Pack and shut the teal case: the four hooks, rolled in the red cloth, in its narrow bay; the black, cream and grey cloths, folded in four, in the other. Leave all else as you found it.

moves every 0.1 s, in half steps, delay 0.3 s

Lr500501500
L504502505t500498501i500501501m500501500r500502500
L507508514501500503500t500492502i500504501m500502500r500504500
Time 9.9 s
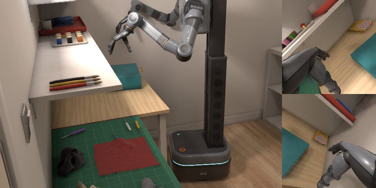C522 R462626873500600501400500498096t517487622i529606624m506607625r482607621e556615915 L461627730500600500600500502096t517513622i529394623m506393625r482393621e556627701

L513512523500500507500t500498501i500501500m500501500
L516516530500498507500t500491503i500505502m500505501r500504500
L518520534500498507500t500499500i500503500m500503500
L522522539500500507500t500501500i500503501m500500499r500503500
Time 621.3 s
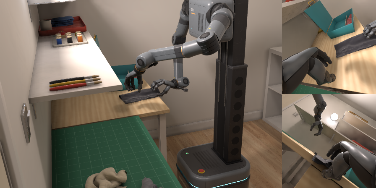C522 R515702738425553461453415476047t517515623i526578625m506579625r485579621e562636826 L482670676500600500571500429035t517479624i526428625m506428625r485427621e575596620

R503500499t500506500i500496500m500498500r501494500
Rt500499500i500499500r500498500
R504500498t500501500r500496500
R506500499t501510498i500494499m500496499r500496500
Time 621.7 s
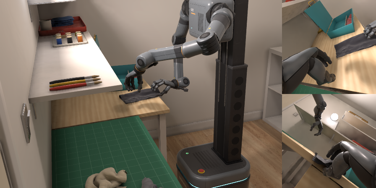C522 R515702738425553461453415476038t517521623i526575624m506576624r485575621e562636826 L482670676500600500571500429035t517479624i526428625m506428625r485427621e575596620

Rt502521495i499488498m500493498
R503500499t502524493i499487497m500492498
R503500499t501518495i499489498m500493499r500497500
R504500501i499493498m500494499r500495500
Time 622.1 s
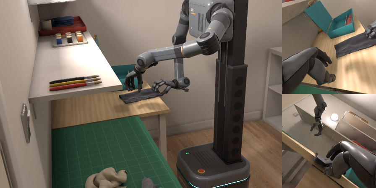C522 R516702738425553461453415476028t517527622i526570624m506573624r485570621e563637826 L482670676500600500571500429035t517479624i526428625m506428625r485427621e575596620

R504500501t500503500i500496500m500496500r500495500
R504500501t500504499i499494499m500496500r500495500
R504502501t501505498i499492498m500496500r500496500
Rt501507498i499491498m500496500r500496500
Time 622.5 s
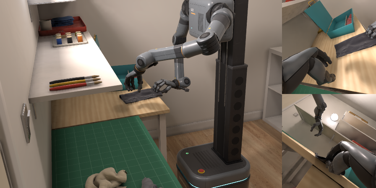C522 R517702738425553461453415476001t518545618i525560622m506564622r486566621e563637826 L482670676500600500571500429035t517479624i526428625m506428625r485427621e575596620

R503502499t501508497i499491497m500496499r500497500
R504502501t501510496i499490497m500496499r500497500
R503502502t501511495i499489496m500496499r500497500
Ri499488496
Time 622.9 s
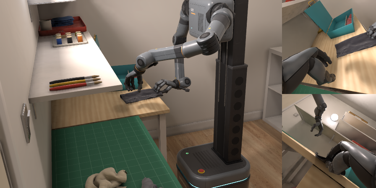C522 R517702738425553461453415476000t518545619i525559623m506560623r486560621e563637826 L482670676500600500571500429035t517479624i526428625m506428625r485427621e575596620

Rt501512495
Rm500496499r500499500
Ri499488496r500499500
R502500501t502513495i499487496r500498500
Rm500496499
Ri499486495m500495498
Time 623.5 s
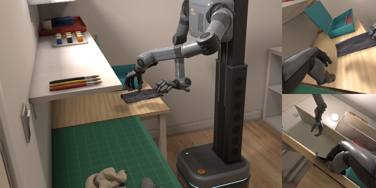C522 R518703738425553461453415476000t518545619i525559624m506558623r487557621e564637826 L482670676500600500571500429035t517479624i526428625m506428625r485427621e575596620

Rt502514494r500499500
Rm500494498r500499500
hold
Rt502515493i499485494r500499500
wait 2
R500494500501500498500
R500488500503500495500
R500484500504500493500
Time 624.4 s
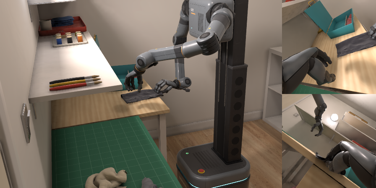C522 R518703738425553461453415476000t518545620i525559624m506558624r487554621e564637826 L482670676500600500571500429035t517479624i526428625m506428625r485427621e575596620

R500480500503500492500
R500478500504502491500
R502474501506500492500
R502470501506500492500e492480523
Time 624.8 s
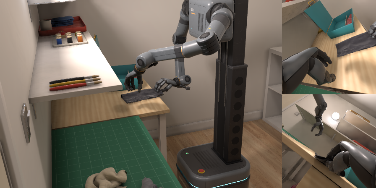C522 R518700738427557462450418474000t518545620i525559624m506558624r487554621e563635829 L482670676500600500571500429035t517479624i526428625m506428625r485427621e575596620

R500470500505500489500
R498470499505500489500
R500470500505500489500
R500470500505500489500
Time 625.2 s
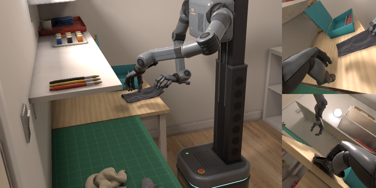C522 R519694738431563465444423471000t518545620i525559624m506558624r487554621e563631834 L482670676500600500571500429035t517479624i526428625m506428625r485427621e575596620

R500470500505500489500
R500470500505500489500
R498470499507502490500
R498466499506502487500
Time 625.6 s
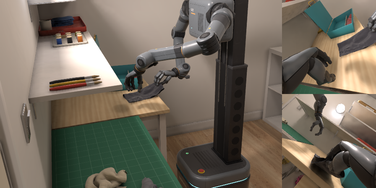C522 R519688738437571467437429467000t518545620i525559624m506558624r487554621e563627839 L482670676500600500571500429035t517479624i526428625m506428625r485427621e575596620

R498464499506502487500
R500464500506500487500
R497464501506500487500
R498462499506502487500
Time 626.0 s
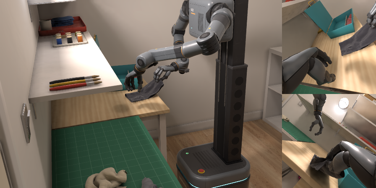C522 R519681738444578471431437465000t518545620i525559624m506558624r487554621e563623842 L482670676500600500571500429035t517479624i526428625m506428625r485427621e575596620

R498462499508502488500
R498464499508500488500
R498468499506500487500e488488507
R498470499505502489500e488492504
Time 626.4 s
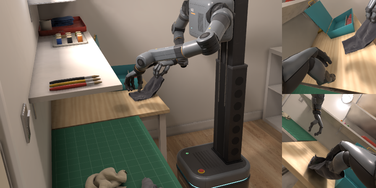C522 R519673738452584475425446462000t518545620i525559624m506558624r487554621e564620845 L482670676500600500571500429035t517479624i526428625m506428625r485427621e575596620

R497472501506502492500
R500478500504500493500
R500484500503500495500
R500490500
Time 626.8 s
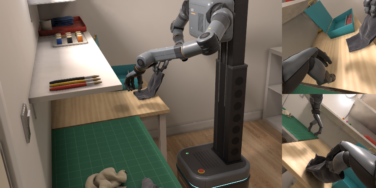C522 R518666738459589480420454460000t518545620i525559624m506558624r487554621e562618847 L482670676500600500571500429035t517479624i526428625m506428625r485427621e575596620

R500496500501500498500
hold
R500500500
hold
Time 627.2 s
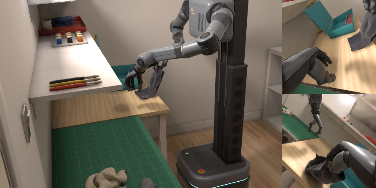C522 R518663738462591482419458459000t518545620i525559624m506558624r487554621e561617847 L482670676500600500571500429035t517479624i526428625m506428625r485427621e575596620

hold
R508502503499500497500
R516502506501502496500
R522506507503502495500
R529508507504500493500
R529510507504500491500
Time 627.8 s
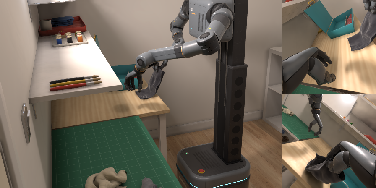C522 R519663739463591482419459459000t518545620i525559624m506558624r487554621e561617847 L482670676500600500571500429035t517479624i526428625m506428625r485427621e575596620

R526512508505502489500
R520514506505502489500
R512516503504502491500
R504518501506502492500e492506494
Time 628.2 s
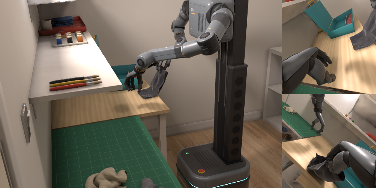C522 R525665740468593484416464459000t518545620i525559624m506558624r487554621e564617848 L482670676500600500571500429035t517479624i526428625m506428625r485427621e575596620

R498520499506502492500
R492524497504502491500
R489528498504502491500
R488530497504502491500
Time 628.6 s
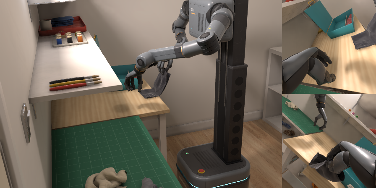C522 R528668741474596488413472459000t518545620i525559624m506558624r487554621e564618847 L482670676500600500571500429035t517479624i526428625m506428625r485427621e575596620

R486530496504502491500
R484528494504502491500
R482528495504502491500
R480526494504502491500
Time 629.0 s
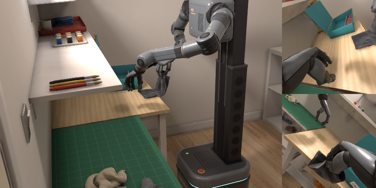C522 R526675741481598492411480460000t518545620i525559624m506558624r487554621e562620845 L482670676500600500571500429035t517479624i526428625m506428625r485427621e575596620

R480524494504502491500
R476522493505504489500e476510482
R472520491505504489500e471510478
R468520491505502489500
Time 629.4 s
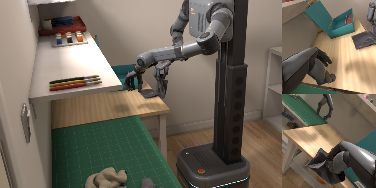C522 R522681740489599495409487461000t518545620i525559624m506558624r487554621e560623841 L482670676500600500571500429035t517479624i526428625m506428625r485427621e575596620

R466520489504502491500
R468518491504502491500
R470516492504502491500
R468514491504502491500
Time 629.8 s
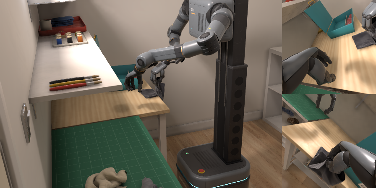C522 R516686738497600499407497462000t518545620i525559624m506557624r487554621e555626837 L482670676500600500571500429035t517479624i526428625m506428625r485427621e575596620

R468514491505502489500
R466514489504502491500
R466514489502502489500e471500478
R471512490502502489500e471498478
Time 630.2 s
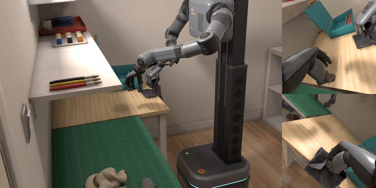C522 R509690736504600502407505464000t518545620i525559624m506557624r487554621e550627832 L482670676500600500571500429035t517479624i526428625m506428625r485427621e575596620

R472510491503500492500
R476508493503500495500
R480504494503502495500
R489502498
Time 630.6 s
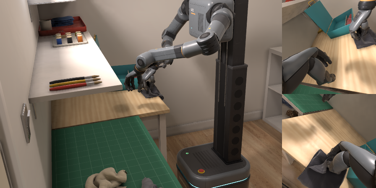C522 R502693733513599505407514465000t518545620i525559624m506557624r487554621e544628827 L482670676500600500571500429035t517479624i526428625m506428625r485427621e575596620

hold
hold
hold
R498504499
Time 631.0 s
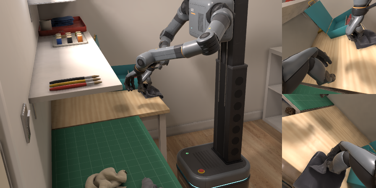C522 R498694732517598507408518466000t518545620i525559624m506557624r487554621e541628824 L482670676500600500571500429035t517479624i526428625m506428625r485427621e575596620

R494508498
R492510497
R494508498t502513495i499486495m500495498
R496506499t501509496i499488496m500496498
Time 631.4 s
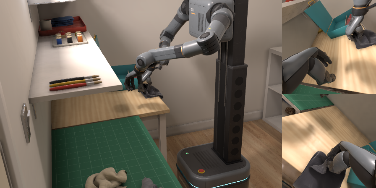C522 R498695732516598507408518466000t518545620i525559624m506557624r487554621e541628824 L482670676500600500571500429035t517479624i526428625m506428625r485427621e575596620

R496504499t501508497i499489496
R496502499t501504499i499492497m500498499r500501500
R496500499499500502500t500494502i500498499m500501500r500505500
R496500499t499488503i500502500m500504501r499507500
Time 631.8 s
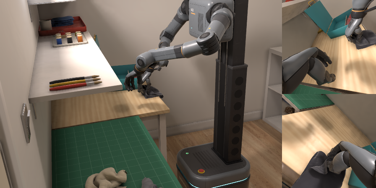C522 R497696732516598507408518466000t518545620i525559625m506558624r487554621e541629823 L482670676500600500571500429035t517479624i526428625m506428625r485427621e575596620

Rt499488503
R498500499t500489502i501506501m500505501r499506500
R497502498499500502500t500495500i500503500m500502500r500503500
Rt500495500i500504500m500504500r500505500
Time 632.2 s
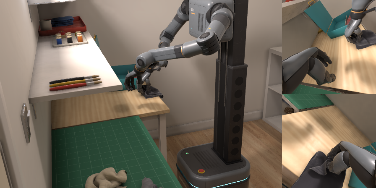C522 R496697731516599506407517466002t517540622i525558624m506559624r486558621e540629822 L482670676500600500571500429035t517479624i526428625m506428625r485427621e575596620

R500500500499500502500t500499500i500501500m500501500r500501500
R500500500t500496500i500504500m500505500r500504500
R499500502499500502500t500498500i500502500m500502500r500502500
R498500499t500495500i500505500m500505500r500505500
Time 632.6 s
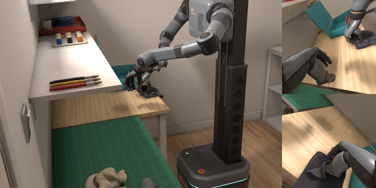C522 R495697731515599506407516466017t517530623i525563625m506563625r486564621e540629822 L482670676500600500571500429035t517479624i526428625m506428625r485427621e575596620

R498500499501500503500t500498500i500502500m500502500r500502500
Rt500494500i501506500m500506500r499506500
R502500501499500502500t500498500i500502500m500502500r500502500
R502498501t500493500i501506500m500506500r499506500
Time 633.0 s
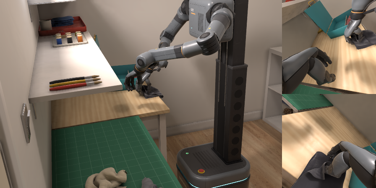C522 R495697731514599505407515466024t517527624i525567625m506567625r486568621e541629822 L482670676500600500571500429035t517479624i526428625m506428625r485427621e575596620

R502498501499500502500t500498500i500501500m500501500r500501500
R502498501t500493500i501506500m500506500r499506500
R502498501499500502500t500498500i500502500m500501500r500501500
Rt500493500i501507500m500507500r499506500
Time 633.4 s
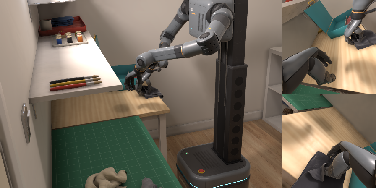C522 R495697731512599505407513466033t517522624i526572625m506572625r485572621e541629823 L482670676500600500571500429035t517479624i526428625m506428625r485427621e575596620

R502498501501500503500t500499500i500501500m500501500r500501500
Rt500494500i501506500m500506500r499507500
R502498501499500502500t500493500i501506500m500506500r499507500
Rm500506500
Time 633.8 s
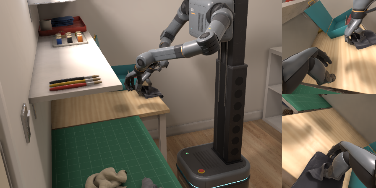C522 R495697731511599504407512466043t517517624i526577625m506577625r485577621e542629823 L482670676500600500571500429035t517479624i526428625m506428625r485427621e575596620

R500500500
hold
hold
hold
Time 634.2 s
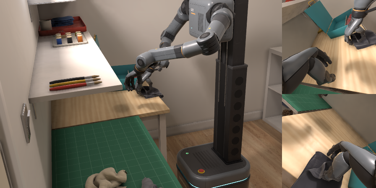C522 R495696731510599504407511466057t516510624i527584625m506584625r484584621e542629824 L482670676500600500571500429035t517479624i526428625m506428625r485427621e575596620

hold
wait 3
R504492501499500504500i500501500m500501500
R509486504497498508500
R514482504495498511500
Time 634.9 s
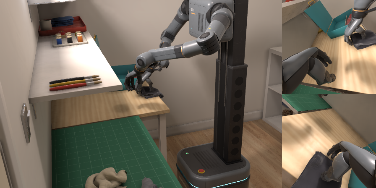C522 R495696731510599504407511466059t516509624i527584625m506585625r484585621e542629824 L482670676500600500571500429035t517479624i526428625m506428625r485427621e575596620

R517478507493500517500
R521478509492500519500
R522480507492498519500t500499500i500501500r500501500
R523486508493498522500
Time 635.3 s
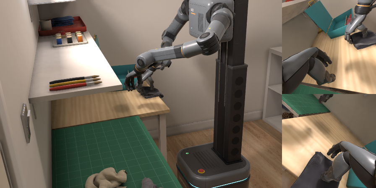C522 R497693732503600501406503465061t516508624i527585625m506585625r484585621e544629826 L482670676500600500571500429035t517479624i526428625m506428625r485427621e575596620

R525490509493498522500
R528496509491498521500e529496522
R528502512491498521500m500501500
R533504512492498523500
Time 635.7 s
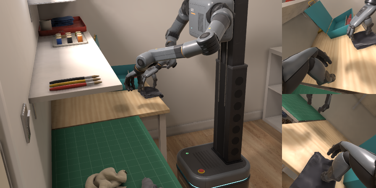C522 R502689734487599495408486464062t516508624i527586625m506585625r484586621e551629832 L482670676500600500571500429035t517479624i526428625m506428625r485427621e575596620

R537504513491498525500
R540504515489496524500
R540506515489496524500i500501500m500501500r500501500
R536508514489496527500
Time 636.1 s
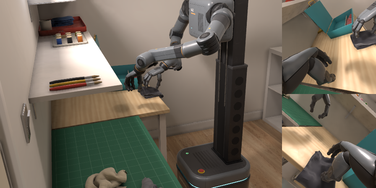C522 R508689736471595488412468465062t516507624i527586625m506586625r484586621e559628836 L482670676500600500571500429035t517479624i526428625m506428625r485427621e575596620

R534508513489496527500
R528508512489496524500
R522508510490498522500
R518512509491498521500
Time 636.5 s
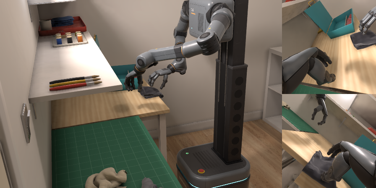C522 R516690739453586480421449466063t516507624i527587625m506587625r484587621e567627840 L482670676500600500571500429035t517479624i526428625m506428625r485427621e575596620

R514518507491498521500
R510524507490498522500
R509530508490498522500
R508532506492498519500
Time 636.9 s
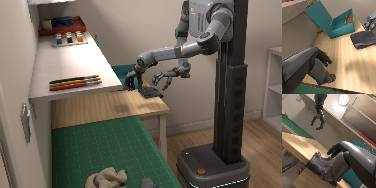C522 R520692742440576473431435469063t516507624i527587625m506587625r484587621e569628840 L482670676500600500571500429035t517479624i526428625m506428625r485427621e575596620

R507530504492498516500
R504524505493498514500
R503520502495500511500
R498512499497500508500
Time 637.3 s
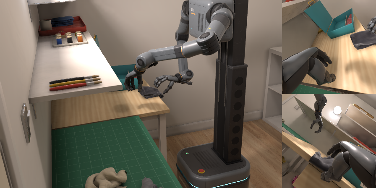C522 R522699743430563467443422473063t516507624i527587625m506587625r484587621e569632835 L482670676500600500571500429035t517479624i526428625m506428625r485427621e575596620

R491506496
R483504493498500503500
R478504490498500503500
R476504489498500503500
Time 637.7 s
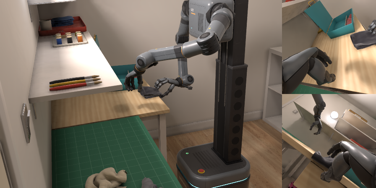C522 R522702743425556465449417476063t516507624i527587625m506587625r484587621e569635831 L482670676500600500571500429035t517479624i526428625m506428625r485427621e575596620

R476504489
R478502490501500503500
R481500492
R489500495
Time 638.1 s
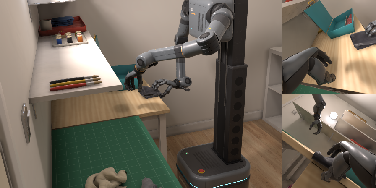C522 R517703741424554464451416477063t516507624i527587625m506587625r484587621e567637828 L482670676500600500571500429035t517479624i526428625m506428625r485427621e575596620

R497500498
hold
hold
Rt501501500r500496500
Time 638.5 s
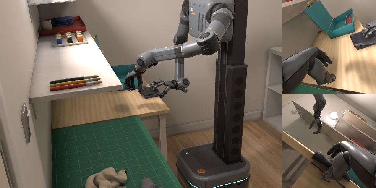C522 R514703739423553464452415477063t516507624i527587625m506587625r484587621e565637826 L482670676500600500571500429035t517479624i526428625m506428625r485427621e575596620

R502500501t501506500i500497500m500498500r500495500
Rt500502500i500498500r500499500
Rt500504500i500498500r500497500
Rt500510500i500494500m500496500r500496500
R503498499t500499500i500500499m500499500r500498500
Rt500506500i500496500m500497500r500497500
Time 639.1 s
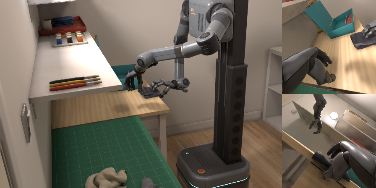C522 R514703739423553464452415477058t517511624i527585625m506585625r484583621e565637826 L482670676500600500571500429035t517479624i526428625m506428625r485427621e575596620

R503500502t500499500m500498500r500499500
R503500502t500503500i500495500m500495500r500496500
R504498501i500496500m500495500
R504498501t500504500i500495500m500495500r500495500
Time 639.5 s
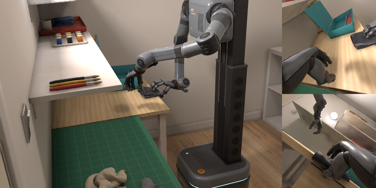C522 R514703739423553464452415477050t517515624i527582625m506583625r484580621e565637826 L482670676500600500571500429035t517479624i526428625m506428625r485427621e575596620

R504500501i500496500m500495500
R503500502t500509498i500495499m500497499r500495500
R503500502t501519496i499490498m500494498r500495500
R503500502t502525493i499486497m500492498r500495500
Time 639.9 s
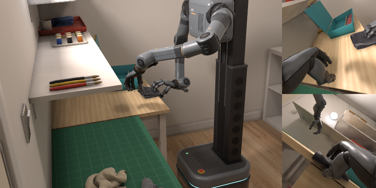C522 R515703739423553464452415477042t517518624i526576625m506577625r485575621e566637826 L482670676500600500571500429035t517479624i526428625m506428625r485427621e575596620

R504500501t502520495i499488498m500493499
R504500501t501513496i499491498m500493499r500495500
R504500501t501507498i499493499m500494499r500494500
R503502502t501506498i499493498m500494499r501494500
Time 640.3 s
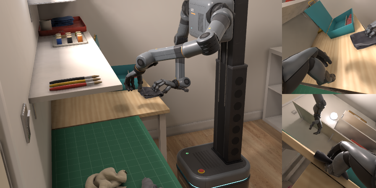C522 R516703740423553464452415477011t518539619i525563622m506569623r485570621e566637826 L482670676500600500571500429035t517479624i526428625m506428625r485427621e575596620

R503502502t501507498i499491498m500495500r500495499
R503502502t501509497m500496500r500496499
R503502502i499490497m500495499r500497500
R503502502t501511496i499489497m500495499r500497500
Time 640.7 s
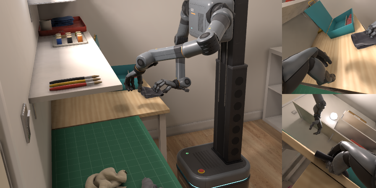C522 R516703740423553464452415477001t518544618i525561623m506563622r486563621e566637827 L482670676500600500571500429035t517479624i526428625m506428625r485427621e575596620

R504502501m500494499r500497500
Rt501512495i499488496
R502500501i499487496m500494498r500498500
Rt501513495m500494498r500498500
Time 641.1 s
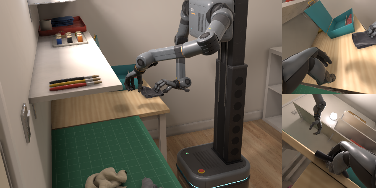C522 R517703740423553464452415477000t518544619i525561624m506561623r486559621e567637827 L482670676500600500571500429035t517479624i526428625m506428625r485427621e575596620

Rr500498500
R500502500t501514494i499486495m500493497r500498500
Rr500498500
Rt501515494
R500500500
hold
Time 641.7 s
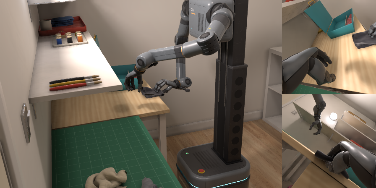C522 R518703741423553464452415477000t518544620i525560624m506561624r487557622e567637827 L482670676500600500571500429035t517479624i526428625m506428625r485427621e575596620

R500500500m500492497r500498499
Ri499485494
hold
Rr500498500
Ri499485495
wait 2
R500496500t502516493i499484494m500492497
R498490499501500496500
R497484501502502494500
R497478501502502494500m500492497r500498499
